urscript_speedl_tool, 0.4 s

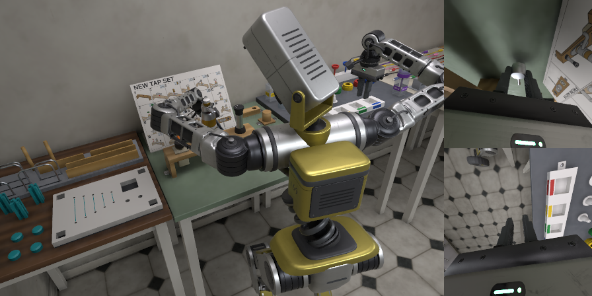R 511 554 1122, 0 100 0, -49 0 87, 20. L -61 715 1177, 48 88 3, -4 -2 100, 28. Base. Camera 1535, -5 56 83, 100 8 0

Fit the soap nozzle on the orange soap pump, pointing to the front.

speedl(in_tool([0.000, 0.000, 0.000, 0.00, 0.00, 0.00]), a=5) # right
rq_move(208) # right
speedl(in_tool([0.079, -0.096, -0.203, 0.47, 0.20, 0.99]), a=5) # left
rq_move(203) # left
set_base([0.000, 0.000, 0.000])
